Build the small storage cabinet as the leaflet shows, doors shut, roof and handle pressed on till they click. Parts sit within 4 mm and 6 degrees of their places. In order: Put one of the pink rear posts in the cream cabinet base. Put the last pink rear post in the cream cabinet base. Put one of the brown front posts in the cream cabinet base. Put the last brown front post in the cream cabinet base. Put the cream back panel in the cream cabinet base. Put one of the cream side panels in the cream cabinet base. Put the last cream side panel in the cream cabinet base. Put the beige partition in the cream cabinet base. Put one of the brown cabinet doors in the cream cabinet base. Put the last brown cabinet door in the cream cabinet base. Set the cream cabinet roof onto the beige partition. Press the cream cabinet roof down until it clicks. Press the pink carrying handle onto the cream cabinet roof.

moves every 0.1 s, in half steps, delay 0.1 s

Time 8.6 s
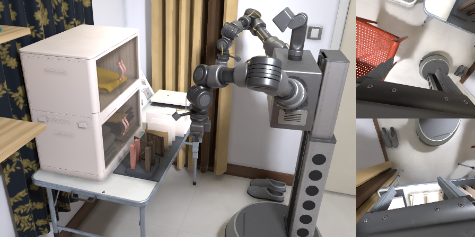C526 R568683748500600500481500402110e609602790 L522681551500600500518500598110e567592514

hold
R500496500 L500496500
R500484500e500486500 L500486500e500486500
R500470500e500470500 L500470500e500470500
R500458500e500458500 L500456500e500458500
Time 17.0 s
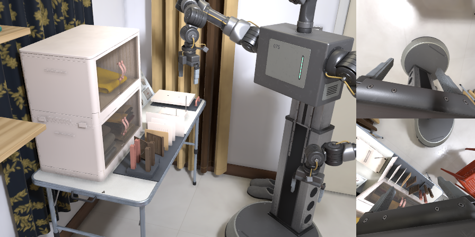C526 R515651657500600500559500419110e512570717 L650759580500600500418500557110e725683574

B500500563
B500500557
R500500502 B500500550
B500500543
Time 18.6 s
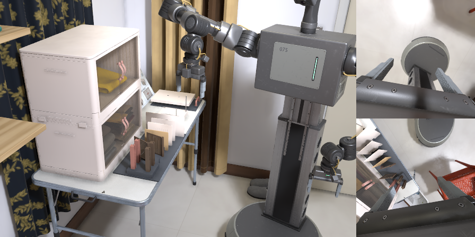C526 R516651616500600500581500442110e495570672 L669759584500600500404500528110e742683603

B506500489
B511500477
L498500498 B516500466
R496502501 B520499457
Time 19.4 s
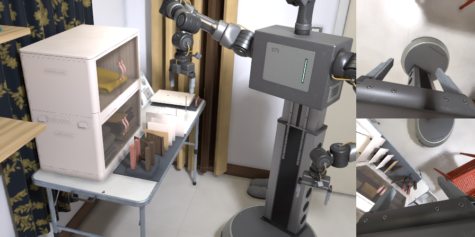C526 R505651631500600500569500428110e495570689 L650759571500600500411500546110e725683576

B538497425
B539497420
R498502502 B539497421
B539497421
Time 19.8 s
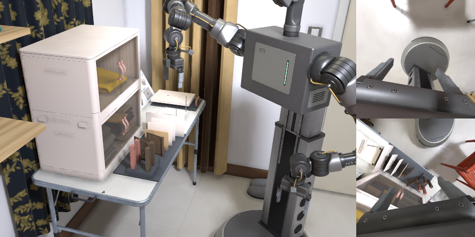C526 R496651651500600500551500414110e499570710 L623759560500600500424500564110e698683548

B538497422
B536497425
B534497430
B532498436
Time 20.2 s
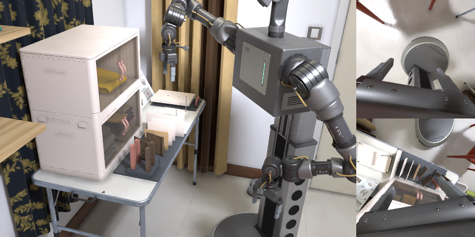C526 R491651673500600500530500405110e508570731 L594759555500600500441500581110e663683526

B528498445
B524498452
R502498498 B519499461
B515499471
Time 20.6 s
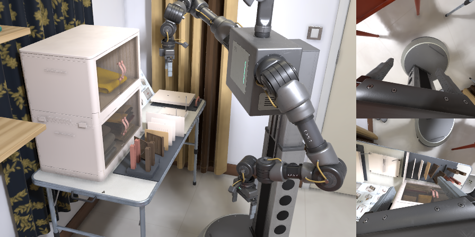C526 R491651691500600500512500401110e518570744 L571759556500600500456500590110e635683515

R502498498 B510499480
B504499490
R500500498 L502500498
hold
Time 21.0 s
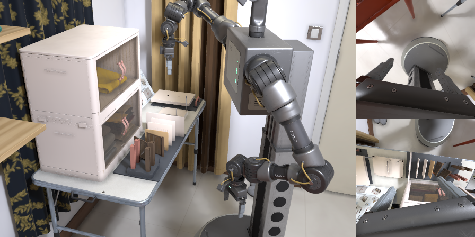C526 R491651696500600500506500400110e521570748 L563759557500600500461500592110e624683512

hold
hold
R498500500
hold
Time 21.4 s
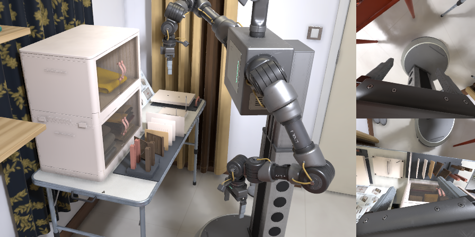C526 R492651696500600500506500400110e521570748 L564759557500600500461500592110e624683513

hold
R490504477498490500489e486482480 L482500499500490500500 B500500500
R475510454498478500474e464474460 L463500498500480500500
R464516435498468502500e448478446 L449500499502472500500
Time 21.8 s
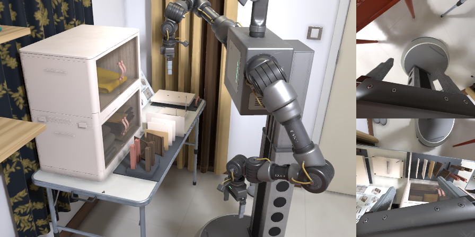C526 R491651695500600499509499400110e520569747 L562759557500600500459500591110e625684515

R460520424496464503471e441490444 L442500496502468500500
R454522415494460503500 L442500496500468500500
R451522409494456503483 L446498495498472500500
R450524401494452503500 L455498496500476500500
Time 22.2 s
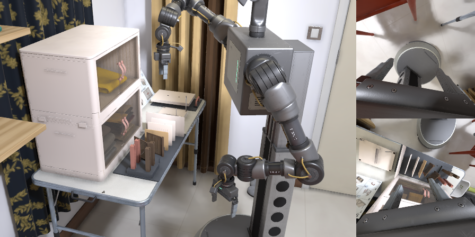C526 R483655680499600497533498406067e508566734 L552759557500600501441499581110e624689533

R449522399495452505490 L469500497500484500500
R450522401495452505500e444506415 L482500499500490502500
R450524403495452507496e450508413 L492500499
R448526402495454507500e454514413 L498500500500498500500
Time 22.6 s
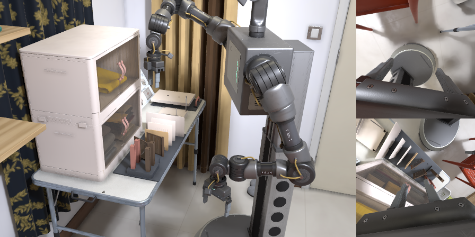C526 R472660659499600494564496423043e495568717 L544758556500600501431499572110e619692536

R448528404495454507500
R451536409495456507500
R457546418497460507500
R461560430497466507500
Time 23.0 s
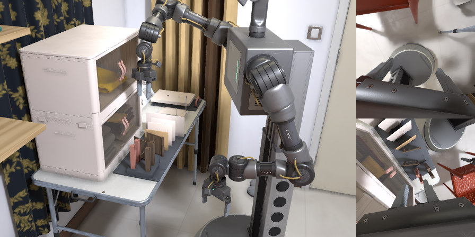C526 R462666639497599490585497448039e486572699 L544758556500600501430499571110e619692536

R467572443497472507500
R476582460497480505500e477554453
R485588474498488502500
R492590489500494502500
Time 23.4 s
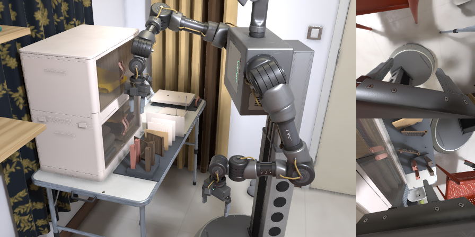C526 R456681626496599487595499467039e480582685 L544758556500600501430499571110e619692536

R497590496500496502500
R498584500
R498574500
R500558500e496538489
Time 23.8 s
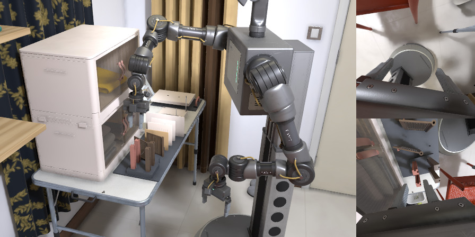C526 R454699624496599487596500471039e477596681 L544758556500600501430499572110e619692536

R500540500
R500522500
R502512502
hold
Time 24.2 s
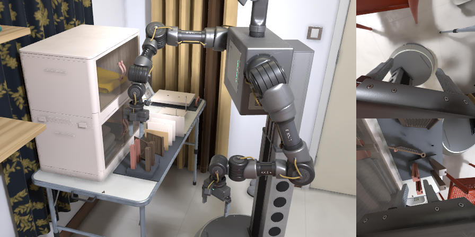C526 R454709624496599487596500471039e476602679 L544758556500600501430499572110e619692536

hold
hold
R500512500
R500524500
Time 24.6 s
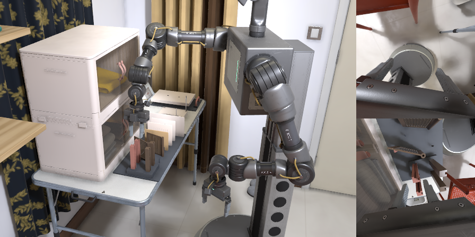C526 R454709624496599487596500471039e476603679 L544758556500600501430499572110e619692536

R500530500
R502530500
R502532500
R502532500498500500500
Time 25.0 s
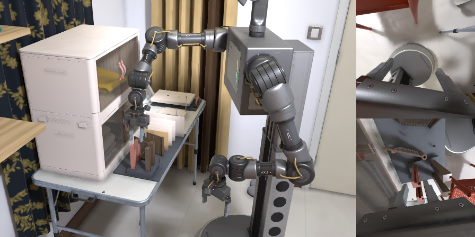C526 R455716624496599487596500471039e476607678 L544758556500600501430499572110e619692536

R502532500
R500530502e501536504
R500526500e503534506
R500520500
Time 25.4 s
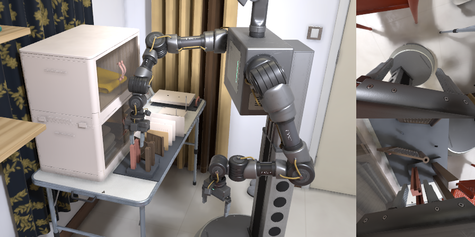C526 R455722624496599486596500471039e477614678 L544759556500600501430499572110e619692536

R500510500
hold
hold
R500500500500500500461
hold
